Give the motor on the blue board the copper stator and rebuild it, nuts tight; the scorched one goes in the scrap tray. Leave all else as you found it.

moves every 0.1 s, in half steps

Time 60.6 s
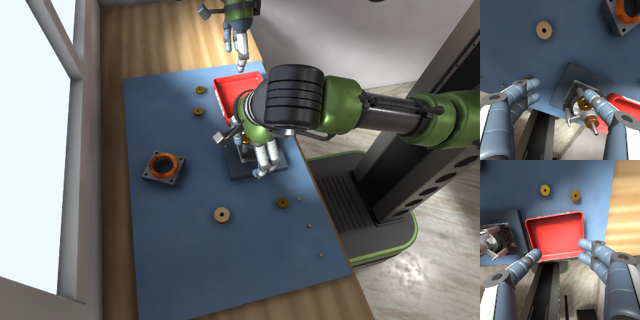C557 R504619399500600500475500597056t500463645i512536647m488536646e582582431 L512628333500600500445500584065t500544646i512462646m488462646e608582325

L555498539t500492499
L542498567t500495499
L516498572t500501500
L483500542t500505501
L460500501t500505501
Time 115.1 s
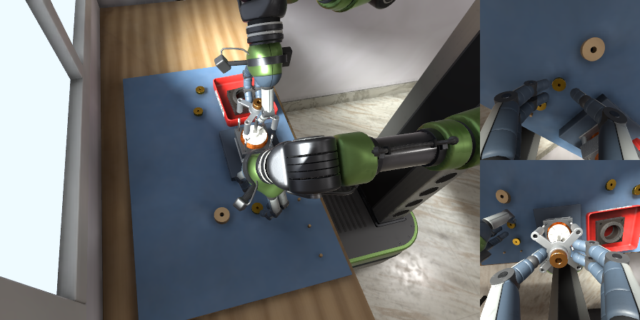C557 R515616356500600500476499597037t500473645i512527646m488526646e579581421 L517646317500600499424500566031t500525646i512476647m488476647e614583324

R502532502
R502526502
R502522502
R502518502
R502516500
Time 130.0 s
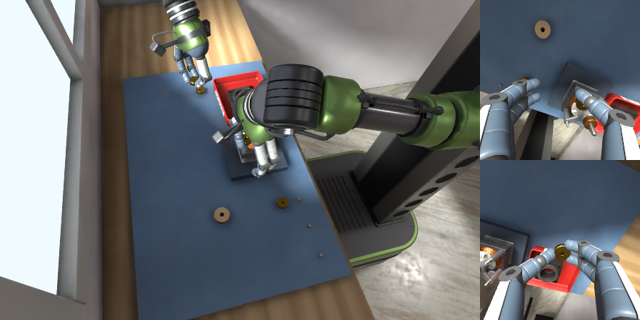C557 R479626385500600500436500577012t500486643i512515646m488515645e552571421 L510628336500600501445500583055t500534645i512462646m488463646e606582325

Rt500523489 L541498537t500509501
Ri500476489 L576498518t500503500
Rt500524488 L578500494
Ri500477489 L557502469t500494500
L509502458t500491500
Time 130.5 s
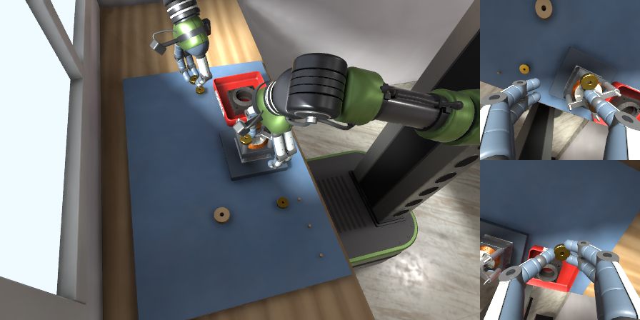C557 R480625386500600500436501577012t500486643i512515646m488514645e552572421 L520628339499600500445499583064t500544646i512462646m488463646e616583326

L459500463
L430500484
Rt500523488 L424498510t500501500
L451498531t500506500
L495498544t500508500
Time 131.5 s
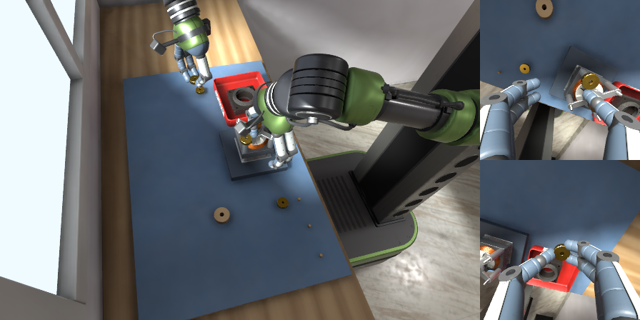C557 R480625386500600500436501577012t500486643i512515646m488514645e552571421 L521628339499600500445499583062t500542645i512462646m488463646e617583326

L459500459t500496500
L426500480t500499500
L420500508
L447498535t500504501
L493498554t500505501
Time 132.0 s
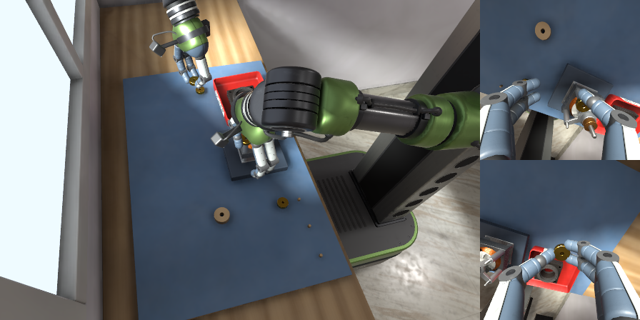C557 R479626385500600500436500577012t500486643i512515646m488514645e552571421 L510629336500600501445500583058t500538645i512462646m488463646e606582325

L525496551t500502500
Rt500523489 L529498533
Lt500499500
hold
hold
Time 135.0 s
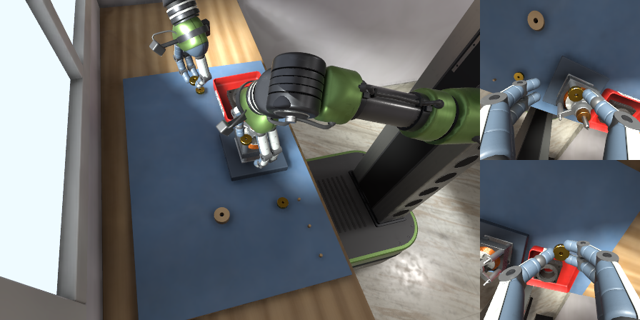C557 R479626385500600500436501577012t500485644i512514645m488513644e552571421 L514628341499600500445499583066t500546645i512462646m488463646e611583326

L561502468t500492500
Rt500523489m500479490 L513502454t500491500
L459500457t500496500
L426500480t500499500
L420498508t500501500
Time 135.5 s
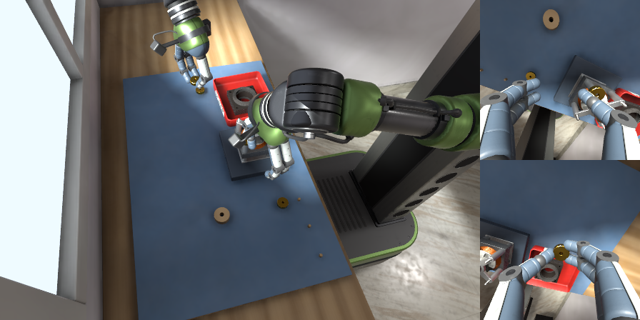C557 R480625385500600500436500577012t500484644i512514645m488513644e552571421 L516629334500600501445499583056t500536645i512462646m488463646e611583325

L449498535
L495498552t500505500
L521498555500492500500t500490500i500508500m500508500
L517500546500476500500t500488500i500512500m500512500
L499502536500462500500t500501500i500512500m500512500
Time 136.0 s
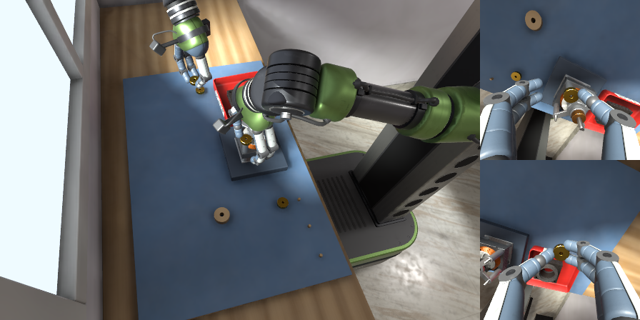C557 R479626385500600500436500577012t500484644i512514645m488513644e552571421 L511629343500600500441500581049t500534646i512468646m488468646e608582326

L489506528500454500500t500497499i500501500m500501500
L487504522500442500500t500481495i500512497m500512497
L492502512500424500500t500464486i500522492m500522492
L498498506500426502500t500500501i500501501m500501501
L500498502500448502500t500504503i500497502m500497502
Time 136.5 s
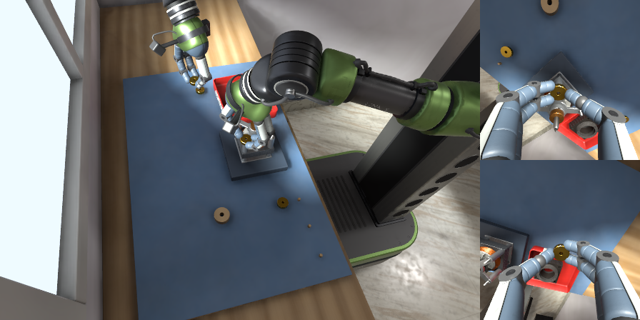C557 R479626385500600500436501577012t500484644i512514645m488513644e552571421 L509630347501600500412501548016t500516641i512483643m488484643e610583328

Lt500509505i500492504m500492504
Lt500503502i500497502
Lt500494501i500506501m500506501
Lt500495499i500503499m500503499
Lt500483493i500514495m500515495
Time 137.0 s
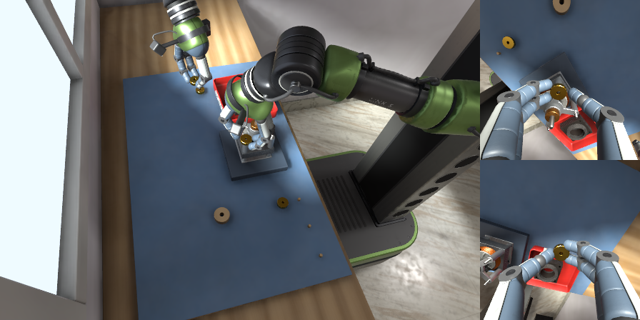C557 R479626385500600500436500577012t500484644i512514645m488513644e552571421 L509630347500600500408500538022t500520645i512480647m488481647e611583328

Lt500495500i500506500m500506500
Lt500502501i500500501m500499500
Lt500487495i500512496m500510496
Lt500471483i500524488m500522489
Lt500464475i500531483m500529485
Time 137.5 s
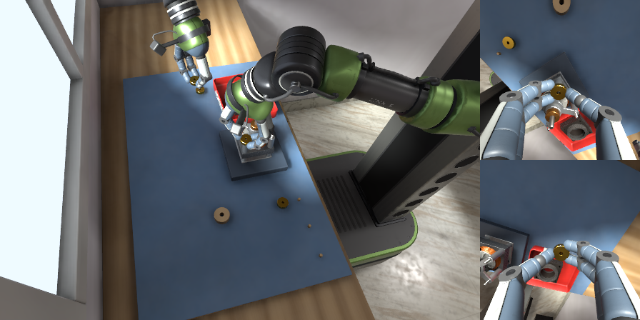C557 R479626385500600500436500577012t500484644i512514645m488513644e552571421 L509630347500600500408500539013t500515644i512484646m488486645e611583328

L504498500500522500500t500466477i500529485m500527486
L504496500500560500500t500466478i500530485m500529486
L506496500500596500500
L506496500500618502500m500528486
L504496500502624502500
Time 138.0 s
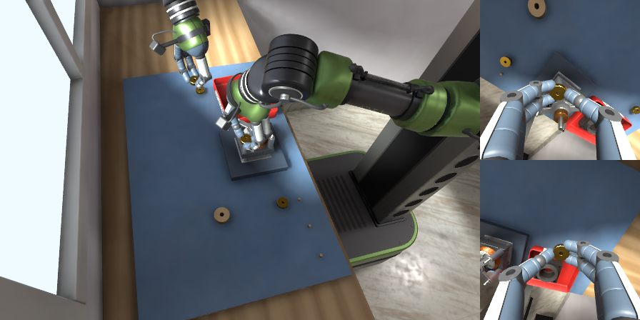C557 R479626385500600500436501577012t500484644i512514645m488513644e552571421 L509630347501600499432501573011t500514643i512485645m488486645e607582327

Rt500524488i500480491m500480491 L504496498502626502500
L504496498504606500500
L502496498502568500500
L502496498502532500500
hold
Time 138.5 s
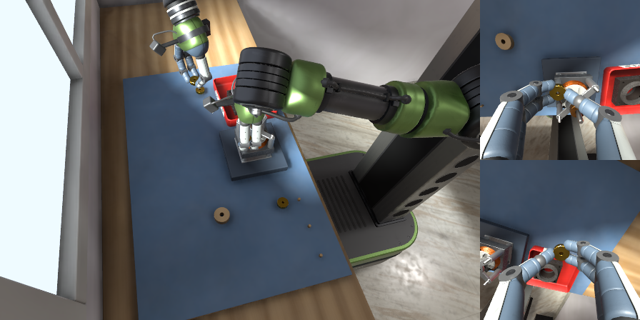C557 R479626385500600500436501577012t500485644i512514645m488514645e552571421 L509630347500600500489500599011t500514643i512485645m488486645e598580327

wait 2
Lt500474485i500523489m500521490
Lt500490496i500508497m500508497
Lt500501500i500499500m500499500
Lt500502500i500498500m500498500
Lt500502500i500497500m500497500
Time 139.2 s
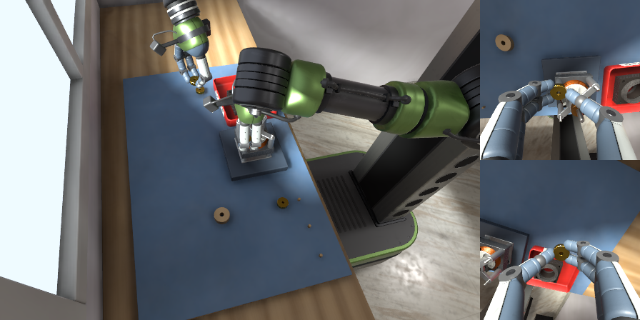C557 R479626385500600500436500577012t500485644i512514645m488514645e552571421 L510630347500600500490500600016t500517643i512483646m488485645e598580327

L500498500t500502500i500497500m500497500
Li500497500m500497500
Lt500501499
Lt500500499i500499500
Lt500501500i500499500m500498500
R506498498 L504494500t500503502i500498501m500497501
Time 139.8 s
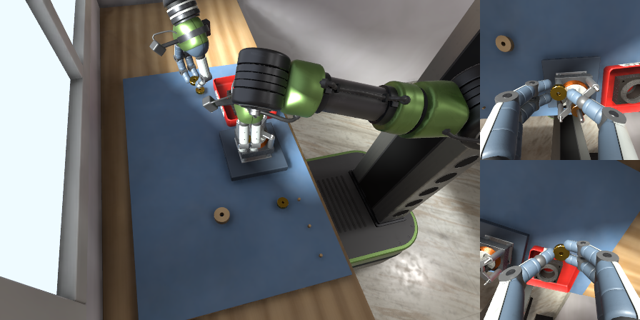C557 R479626385500600500436500577012t500485644i512514645m488514645e552571421 L509629347500600500491500600022t500519643i512479646m488480645e597580327

R526496489500498500500 L506474496t500504502m500497501
R553494473500494500500 L514454486500498500500t500504502i500498501m500497501
R583494458500490500500 L537454457500492500500
R603492447500488500500 L564468428500488500500i500499500
R617492443500486500500 L582486406500484500500t500501500m500499500
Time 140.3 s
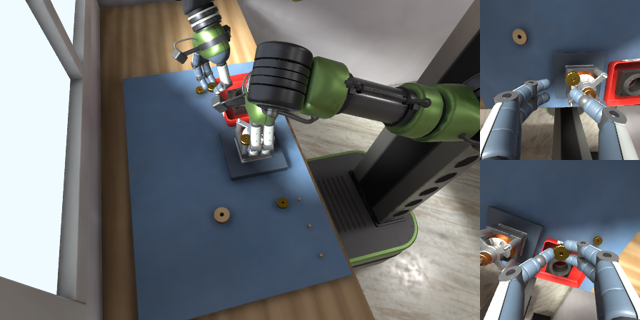C557 R493625378500600500432500574012t500485644i512514645m488514645e560575421 L516623339500600500486500599029t500524645i512477647m488477647e602581326

R622490441500486500500 L587498400500482500500
R620492441500486500500 L582522404500482500500t500501500
R615496443500486500500 L572548416500482498500
R601502451500488500500 L552584441498482498500
R583506460500490498500 L529606469498484500500
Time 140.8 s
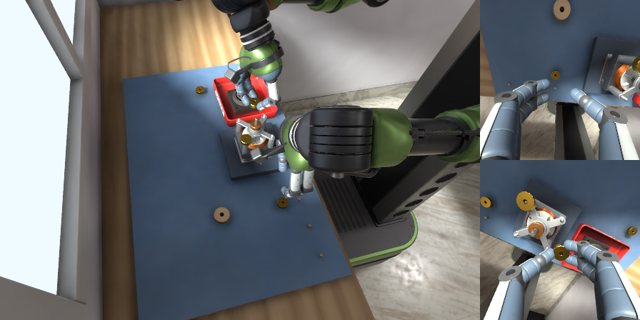C557 R516624367499600500426499567012t500485644i512514645m488514645e576581421 L530631322500600501473499596031t500524645i512477647m488477647e617583325

R553506475 L514610488498486500500
L504594496498488500500
L502560500
hold
L502506502500498502500
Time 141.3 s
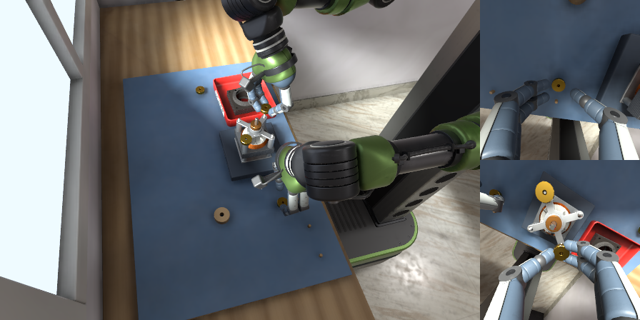C557 R521625364500600500424500565012t500485644i512514645m488514645e579581422 L531646321501600500467500595031t500524645i512477647m488477647e620583325

hold
hold
hold
R500504500
R500508500
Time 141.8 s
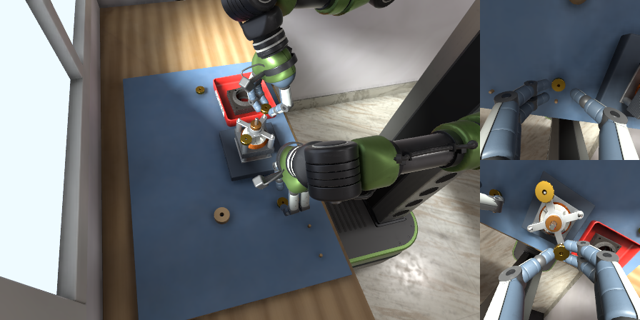C557 R521625364501600500424500565012t500485644i512514645m488514645e579581422 L531646321500600500467500594031t500524645i512477647m488477647e621583325

R500512500
R500514500
R502516502
R502516502500504500500
R502510502500532502500
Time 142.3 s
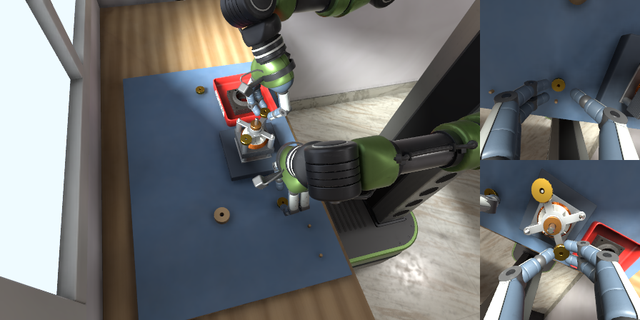C557 R521628364501600500425500566012t500485644i512514645m488514645e579581422 L531646321500600500467500594031t500524645i512477647m488477647e621583325

R500504500500556502500
R502500500498554502500
hold
hold
hold
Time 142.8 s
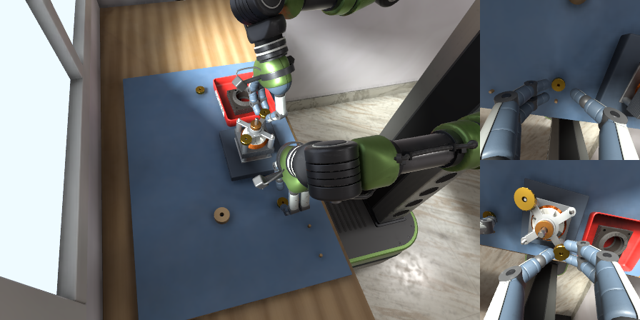C557 R521629364500600499445500584012t500485644i512514645m488514645e584582425 L531646321500600500467500594031t500524645i512477647m488477647e621583325

hold
R500498500500500500500t500513495i500490496m500490496 L502510500
R500496502t500499500i500499500m500499500 L502518500
R498496504t500499500i500501500m500501500 L502526498
R498496508t500498500i500502500m500502500 L502526498
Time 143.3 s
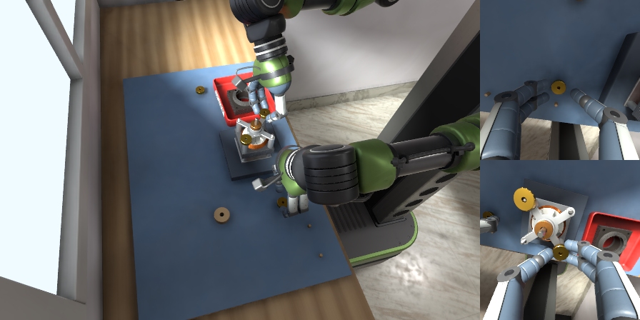C557 R520629364500600499445500584017t500482645i512515646m488515645e584582425 L531649321500600500467500594031t500524645i512477647m488477647e620583325

R496496512t500498500i500504500m500504500 L502526500
R494496514t500493500i500509500m500509500 L502524502t500496500i500504500m500504500
R494496516t500483500i500517501m500517501 Li500505500m500505500
R492496516t500479499i500518501m500518501 Lt500496500i500505500m500505500
R492496516m500514501 Lt500496500i500505500m500505500
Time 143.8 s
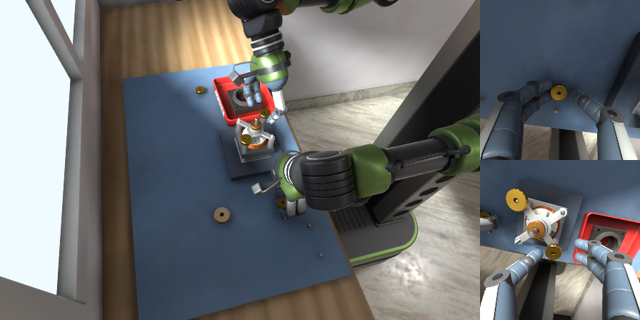C557 R519628367500600499445500584054t500461645i512533647m488532646e583582425 L531653321500600500467500594023t500520645i512480647m488481647e620583325

R488496518t500495500i500508500 Lt500496500i500506500m500505500
R463498521t500501501 Lt500498500i500503500m500501500
R439500526t500503501 Lt500490496i500510496m500508497
R443500535m500501500 Lt500477489i500520492m500518492
R469502543t500507500 Lt500471483i500524488m500524488
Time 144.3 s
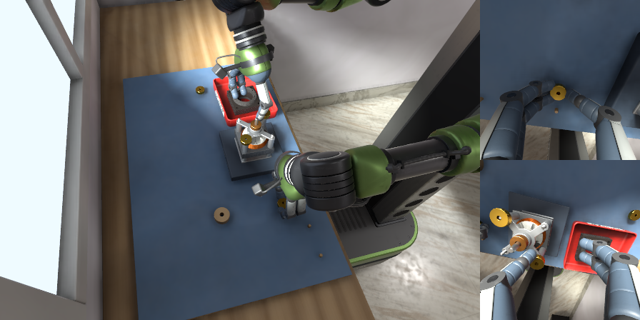C557 R510628371500600499445501584065t500456646i512538647m488537647e578581424 L531653321500600500467500594013t500515644i512484646m488485646e620583325

R521502543t500509500 Lt500473485i500522490m500523489
R559500532t500507500 Li500523490
R580500508t500503500 Lt500474486i500525489m500525488
R572500484t500498500 L504496500
R531500465t500494500 L502484498
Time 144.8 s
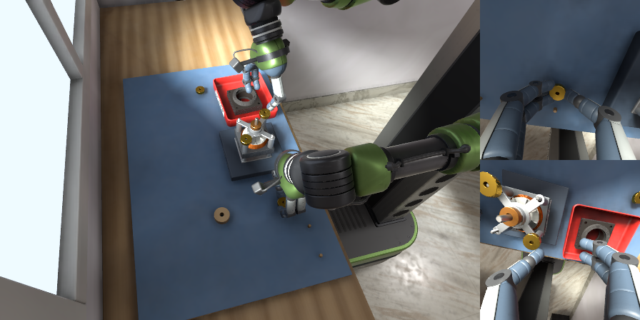C557 R520628375500600499445500584055t500466645i512538647m488538647e587583428 L531653321500600500467500594012t500514643i512484646m488485646e620583325

R485500460t500494500 L500464498
R443500475 L498438498
R426500494 L500416500
R435498520t500504500 L500400502
R469498539t500510500 L502394504t500475487i500524489
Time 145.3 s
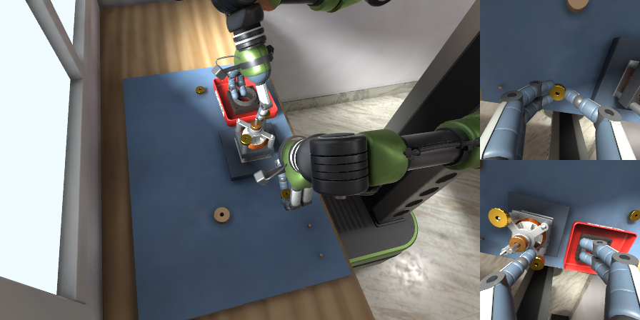C557 R510628371500600500445500584065t500456645i512538647m488538647e578581424 L531638320500600500467499594012t500514643i512484646m488485646e621583325

R521500543t500510500 L502404504
R561500532t500505500 L504420504
R578500506t500501500 L504448500
R570500484t500496500
R529500465t500493501 L502492498
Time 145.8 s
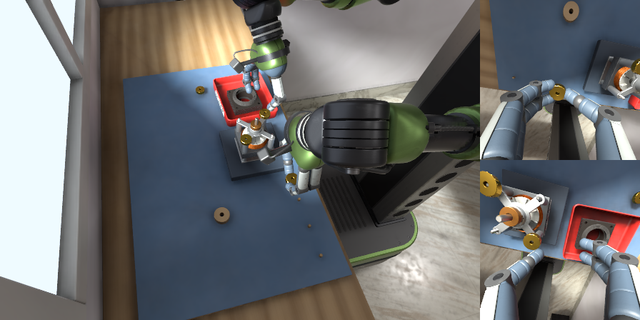C557 R520628375500600499445500584057t500464645i512538647m488538647e587583428 L531625321500600500467500594012t500514643i512484646m488485646e620583325

R485500462t500493501
R443500475t500497500
R426500494
R438498518t500505500
R469498539t500510500
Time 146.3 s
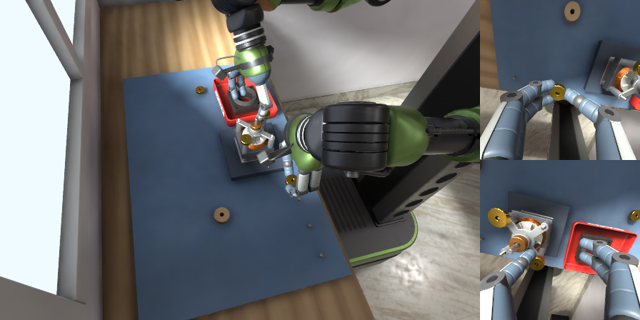C557 R510628371500600500445500584065t500456646i512538647m488538647e578581424 L531626320500600501467499594012t500514643i512484646m488485646e620583325

R521500543t500510500
R561498532t500506500
R578500506
R570500484 Lt500476488
R529500467t500494500
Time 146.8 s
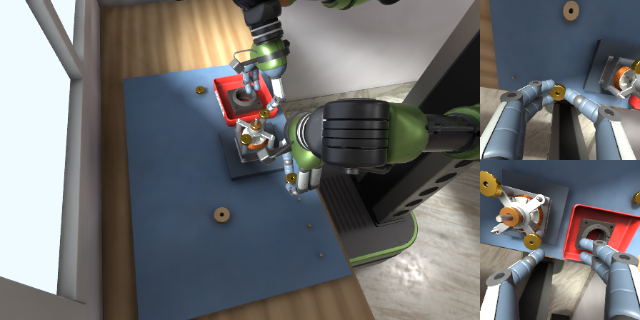C557 R520628375500600499445500584055t500466645i512538647m488538647e587583428 L531625321500600500467500594012t500514643i512484646m488486646e620583325

R485500462t500493500
R443500475t500496500
R424500494t500498500
R436498518 Lt500476488i500522490m500523489
R467498539t500510500
